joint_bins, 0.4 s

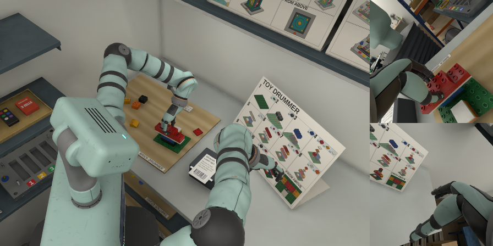R joints 135 27 -101 91 -107 78 -111, 460 84 325, 0 0 -100, 100 0 0, 81, tips 13 -10 103, 18 89 104, 3 90 105. L joints 26 108 -57 98 -77 98 7, 232 501 95, 0 0 -100, 65 76 0, 25, tips 13 -20 105, 18 -58 105, 3 -58 104. Torso joints 300. Base. Camera 194 -455 1140, 7 68 -73, 100 -9 1

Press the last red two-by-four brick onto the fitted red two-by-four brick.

129 130 128 132 127 128 130 255 128 128 128 128 128 128 128 128 128 129 135 130 134 131 129 129 80 126 152 136 129 113 132 128 119 130 128 128 128 128
